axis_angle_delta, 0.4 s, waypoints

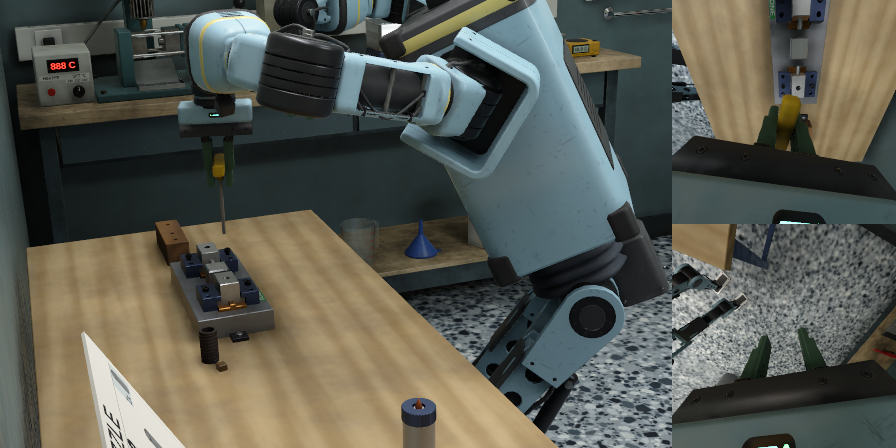R 441 -256 165, 0 0 -100, 91 -42 0, 39. L 432 290 178, 1 0 -100, 96 29 1, 17. Base. Camera -73 1671 587, 21 -92 -32, -98 -21 -4

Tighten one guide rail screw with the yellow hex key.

right position: 0.1 0.0 0.0
left position: -0.5 0.5 -1.5; rotation: 0.04 0.08 1.00 2.8; gripper: 0.0
base: 0.0 0.0 0.0
